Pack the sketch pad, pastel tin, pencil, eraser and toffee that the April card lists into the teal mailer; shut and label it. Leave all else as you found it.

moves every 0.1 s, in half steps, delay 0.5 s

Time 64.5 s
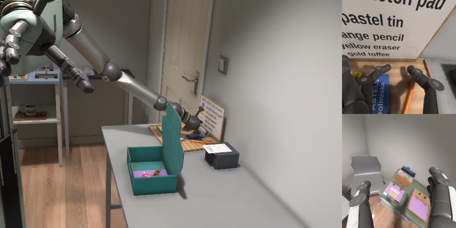C519 R450531374555551434442466426126t500425645i523574647m500574647r477574647e344477396 L562658624581556518527492404036t500528645i523397629m500474646r477398629e434584613

L497502501
hold
hold
L490500497
L482500492
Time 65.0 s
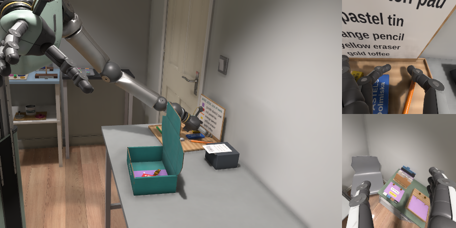C519 R450531374555551434442466426126t500425645i523574647m500574647r477574647e344477396 L562659624581556519527493404036t500528645i523397629m500474646r477397629e435584612

L474502489
L472502489
L476500490r500501501
L480500491
L487502496
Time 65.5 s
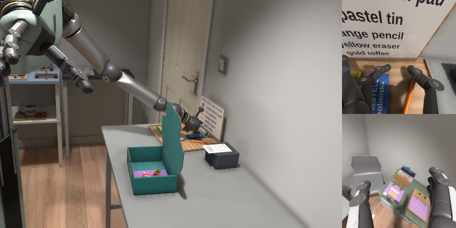C519 R450531374555551434442466426126t500425645i523574647m500574647r477574647e344477396 L561659623581556519527493404036t500528645i523397629m500474646r477397629e432585613

hold
hold
L482502492
L467502485
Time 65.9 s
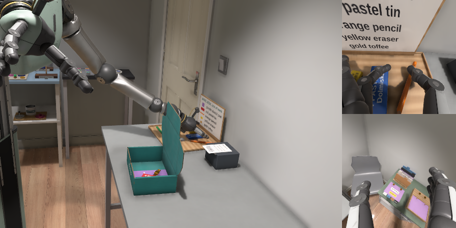C519 R450531374555551434442466426126t500425645i523574647m500574647r477574647e344477396 L556659621581556519527493404036t500528645i523397629m500474646r477397629e427587615

L459502482
L456502479e463512515
L457502477e465510516
L458502476
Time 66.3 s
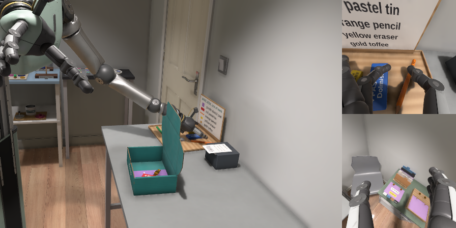C519 R450531374555551434442466426126t500425645i523574647m500574647r477574647e344477396 L555659621581556519527494404036t500528645i523397629m500474646r477397629e425588616

L458502476
L459500476
L463494477
L467486485
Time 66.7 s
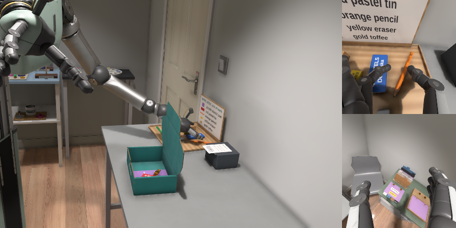C519 R450531374555551434442466426126t500425645i523574647m500574647r477574647e344477396 L547659617581556519527494404036t500528645i523397629m500474646r477397629e417591620

L474474502497500501500
L476464522500498506500m500499500
L462470544502498513500e474478548
L448478561503498518500e467472556
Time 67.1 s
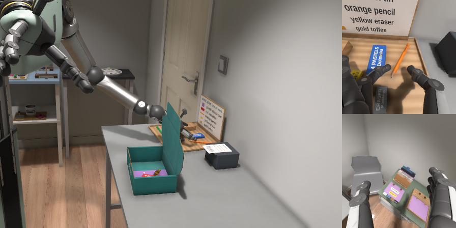C519 R450531374555551434442466426126t500425645i523574647m500574647r477574647e344477396 L538658611581556519527494404036t500528645i523397629m500474646r477397629e410593622

L444482568504498520500e464472553
L448484563505498518500e469474544
L458486550504498514500
L472490533503500511500
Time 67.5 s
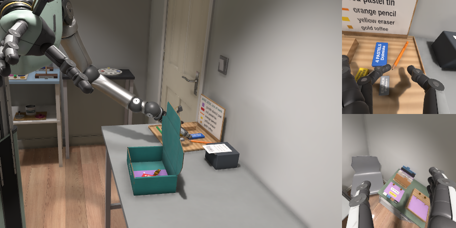C519 R450531374555551434442466426126t500425645i523574647m500574647r477574647e344477396 L532653613579559520528495404036t500528645i523397629m500474646r477398629e403590629

L486494517500500506500
hold
hold
L498498499
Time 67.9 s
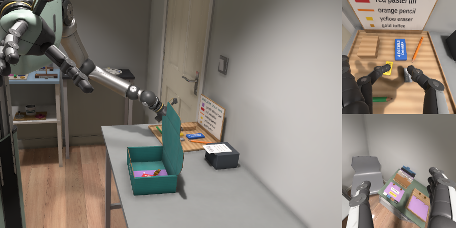C519 R450530374555551434442466426126t500425645i523574647m500574647r477574647e344477396 L521649627569568523530502405037t500528645i523397629m500473646r477398629e396585639

L499502502500498500500t500502500m500499500
L507514504500494500500
L516528508500490500500
L522542509503486499500m500499500
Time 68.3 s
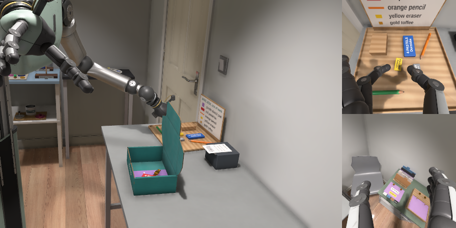C519 R450531374555551434442466426126t500425645i523574647m500574647r477574647e344477396 L518649630567571523530503405037t500528645i523397629m500473646r477398629e395584640

L523546512503484499500
L516540509500488500500e532512473
L507530504500494500500
L501526503
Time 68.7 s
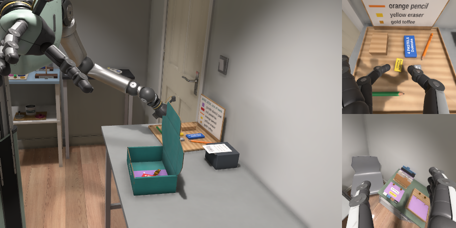C519 R450531374555551434442466426126t500425645i523574647m500574647r477574647e344477396 L520652631565571526534503406039t500529645i523397629m500473647r477398629e397586638

L499522502
L499512502
hold
hold
